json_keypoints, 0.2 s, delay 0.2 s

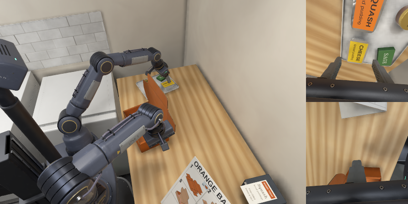R 404 -172 202, 21 1 -98, -98 0 -21, 0. L 677 335 87, 35 5 -94, -14 99 0, 71. Base. Camera 209 -587 933, 26 65 -72, 90 -43 -6
{"right": {"points": [379.8, -172.6, 319.8, 414.2, -171.9, 204.4, 394.6, -171.9, 200.3]}, "left": {"points": [634.6, 329.1, 199.5, 670.4, 380.1, 87.3, 683.1, 289.8, 87.3]}, "base": [0.0, 0.0, 0.000]}

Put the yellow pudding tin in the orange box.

{"right": {"points": [379.7, -172.6, 319.6, 414.4, -171.9, 204.3, 394.8, -171.9, 200.2]}, "left": {"points": [650.6, 335.5, 153.2, 687.4, 383.1, 39.8, 691.2, 291.9, 39.4]}, "base": [-0.1, -0.1, 0.000]}
